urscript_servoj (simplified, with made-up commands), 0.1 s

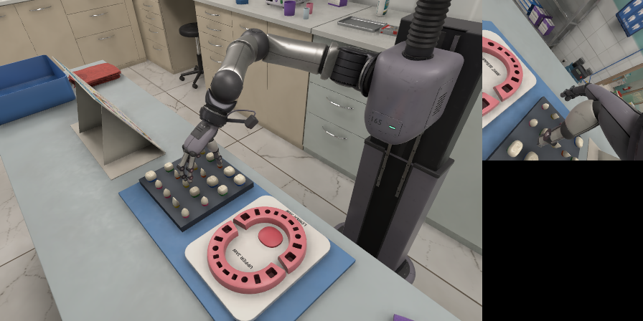R joints 109 60 78 102 -106 -65 48, 562 -201 158, 0 0 -100, 100 -1 0, 78, tips 13 -7 104, 20 82 105, 5 86 105, -8 34 55. Torso joints 757. Base. Camera 837 300 645, -47 -61 -64, -76 64 -5
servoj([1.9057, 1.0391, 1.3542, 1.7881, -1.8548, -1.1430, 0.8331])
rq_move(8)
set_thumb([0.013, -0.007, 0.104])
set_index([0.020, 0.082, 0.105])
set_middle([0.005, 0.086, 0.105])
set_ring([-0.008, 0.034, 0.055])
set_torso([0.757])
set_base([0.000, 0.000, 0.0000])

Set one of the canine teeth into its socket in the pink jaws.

servoj([1.8916, 0.9545, 1.3557, 1.6151, -1.8057, -1.1088, 0.7409])
rq_move(76)
set_thumb([0.013, 0.006, 0.105])
set_index([0.020, 0.071, 0.105])
set_middle([0.005, 0.073, 0.105])
set_ring([-0.009, 0.033, 0.055])
